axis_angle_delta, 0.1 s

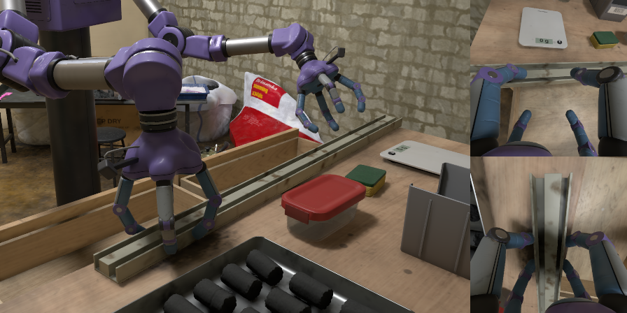R 620 -665 873, 11 -5 -99, -37 93 -8, 73, tips 0 -47 177, 45 8 177, 6 46 177, -44 -5 177. L 840 21 906, 56 -46 -69, 10 -79 61, 122, tips 0 71 179, 70 0 179, 0 -70 179, -70 0 179. Camera 903 -1337 1297, -24 90 -37, 96 27 4

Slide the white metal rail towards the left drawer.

right position: -2.4 -4.8 0.0; rotation: -0.02 -0.01 1.00 1.1; gripper: 5.9; thumb: 0.1 2.6 -1.1; index: -3.5 -2.8 -1.8; middle: -2.1 -3.6 -1.8; ring: 3.3 2.6 -1.9
left position: 0.6 -0.5 -0.1; rotation: 0.87 -0.32 0.37 0.1; gripper: 12.2; thumb: 0.0 -0.1 -0.1; index: 0.0 0.0 0.0; middle: 0.0 0.0 0.0; ring: 0.0 0.0 0.0
